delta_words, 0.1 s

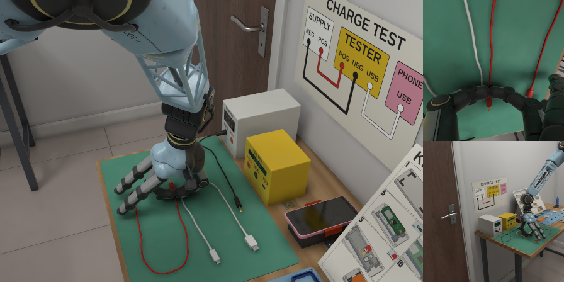R -94 686 693, -18 98 6, -94 -16 -29, 0, tips 0 -19 156, 30 115 165, 0 2 158, -30 115 165. Camera 692, 0 60 80, 100 0 0

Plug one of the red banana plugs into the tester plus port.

R left 3 up 6 near 1 tipleft 1t500505500i500492505m500494496r500492505
